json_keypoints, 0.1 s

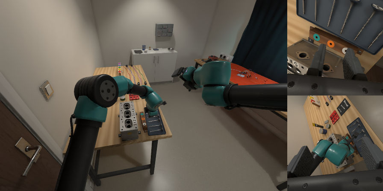R 572 -201 462, 80 26 -54, -14 -80 -59, 94. L 669 -53 131, 37 8 -92, -90 -23 -38, 36. Camera 58 -1 737, 81 -1 -59, -1 -100 0
{"right": {"points": [475.9, -232.7, 527.6, 579.4, -155.7, 495.9, 563.7, -246.6, 428.9]}, "left": {"points": [623.8, -62.9, 241.9, 643.5, -59.8, 120.3, 693.6, -46.9, 141.6]}}

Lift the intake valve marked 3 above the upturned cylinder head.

{"right": {"points": [476.0, -232.8, 527.5, 579.4, -155.6, 495.8, 563.8, -246.6, 428.8]}, "left": {"points": [661.3, -102.6, 222.5, 675.0, -92.8, 100.4, 726.7, -83.4, 119.8]}}
